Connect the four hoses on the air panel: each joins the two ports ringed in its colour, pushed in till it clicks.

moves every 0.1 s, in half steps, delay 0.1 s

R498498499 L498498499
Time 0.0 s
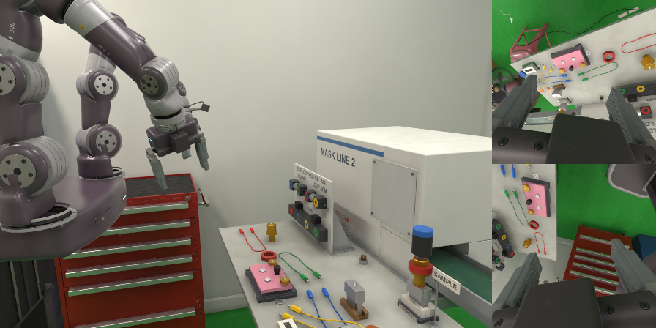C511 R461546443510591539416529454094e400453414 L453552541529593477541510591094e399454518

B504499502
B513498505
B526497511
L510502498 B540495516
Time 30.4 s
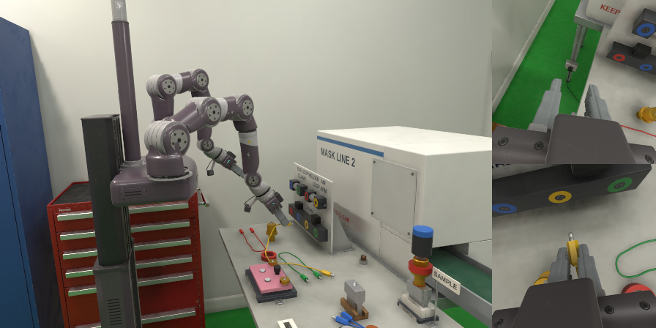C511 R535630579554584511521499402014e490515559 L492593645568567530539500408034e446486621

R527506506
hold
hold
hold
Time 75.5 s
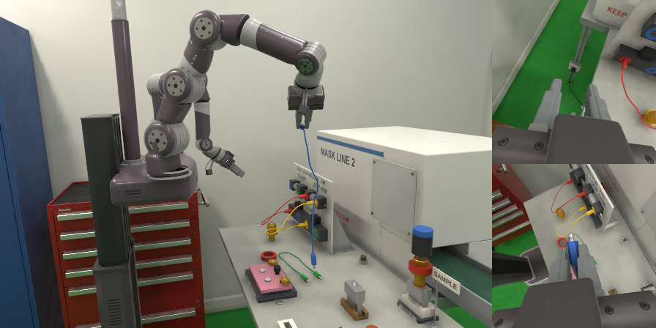C511 R538525513503576565600499497014e475461492 L489593649568567531542500409034e444486624

R423478605502478501500
R423482605504478500500
R421486604504480500500
R422490602503480502500
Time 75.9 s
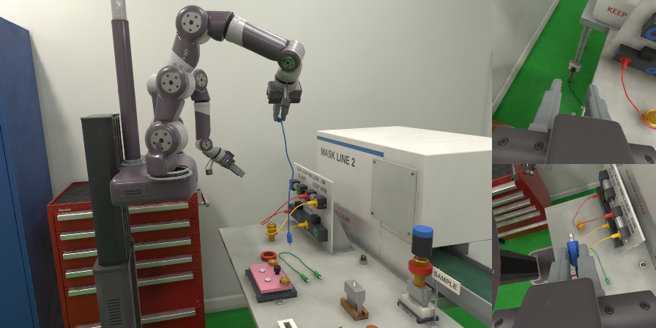C511 R523521535492575565599499513014e464455500 L489593649568567531542500409034e444486624

R424492601502480501500
R430496595502482501500
R436498585502486501500
R452498564502488501500
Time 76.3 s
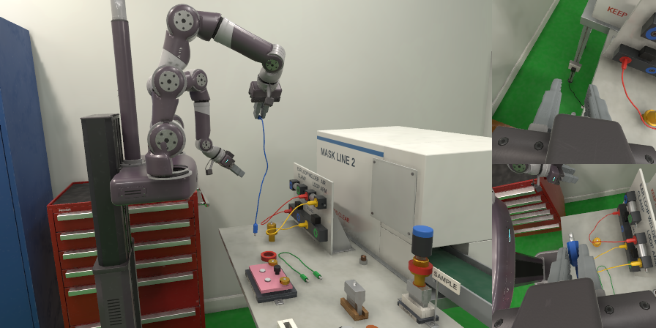C511 R508520557483575564597500526014e455453505 L489593649568567531542500409034e444486624

R466498542502492501500
R482498521
hold
hold
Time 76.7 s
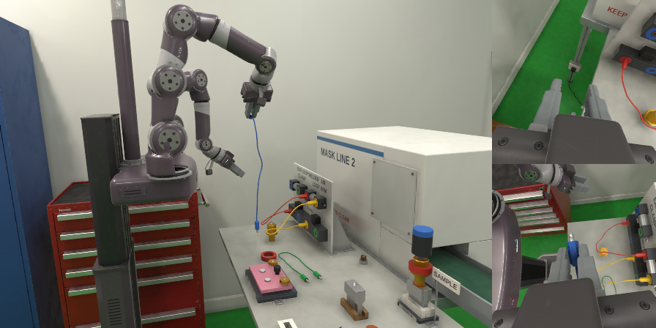C511 R502520565480575564595500530014e453453507 L489593649568567531542500409034e444486624

hold
hold
hold
R498500496
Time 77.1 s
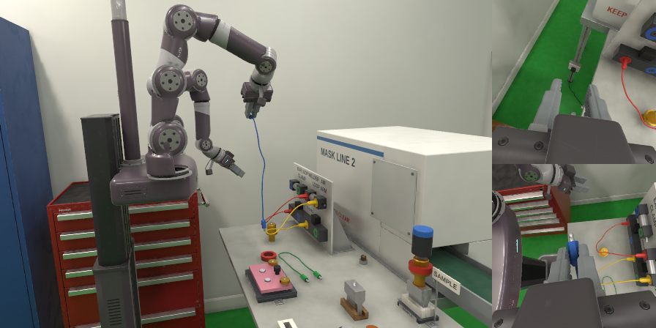C511 R502520565480574564595500530014e453453507 L489593649568567531542500409034e444486624

hold
R498498496
R498498496
hold
